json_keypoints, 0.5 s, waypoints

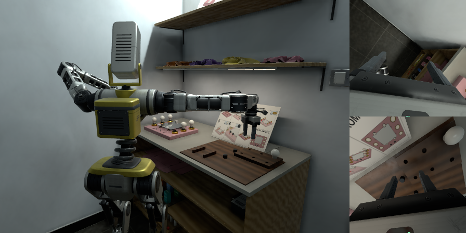R 273 -635 118, 0 1 -100, -89 -46 0, 58. L 392 286 168, 12 32 -94, 94 -34 0, 110. Base. Camera -902 -377 493, 96 14 -22, 15 -99 -1
{"right": {"points": [272.8, -635.3, 238.1, 307.5, -616.7, 118.2, 238.6, -652.7, 117.9]}, "left": {"points": [378.2, 247.5, 281.2, 453.4, 263.9, 168.5, 331.2, 308.4, 168.4]}, "base": [0.0, 0.0, 0.000]}

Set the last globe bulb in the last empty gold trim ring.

{"right": {"points": [178.5, -754.3, 219.5, 203.5, -724.5, 99.5, 153.8, -784.2, 99.5]}, "left": {"points": [378.2, 247.4, 281.6, 453.4, 263.8, 168.9, 331.2, 308.3, 168.8]}}
